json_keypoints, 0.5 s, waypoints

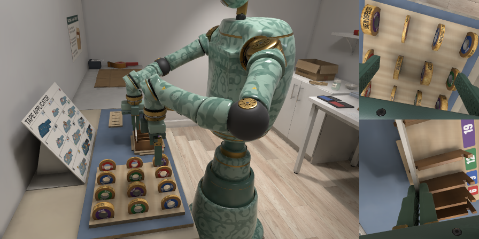R 463 -33 103, 0 0 -100, -100 -2 0, 4. L 399 276 170, 0 0 -100, -6 100 0, 110. Base. Camera 448 948 602, -17 -89 -43, -99 17 4
{"right": {"points": [463.3, -32.9, 223.0, 475.0, -33.2, 102.9, 451.2, -33.6, 103.0]}, "left": {"points": [399.2, 275.8, 290.1, 395.4, 340.9, 170.3, 403.4, 211.2, 170.0]}, "base": [0.0, 0.0, 0.000]}

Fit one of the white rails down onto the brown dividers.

{"right": {"points": [462.7, -33.1, 218.3, 471.8, -32.3, 98.2, 451.8, -33.4, 98.4]}, "left": {"points": [399.1, 275.6, 290.0, 395.3, 340.7, 170.1, 403.3, 210.9, 169.9]}, "base": [0.1, 0.0, 0.000]}
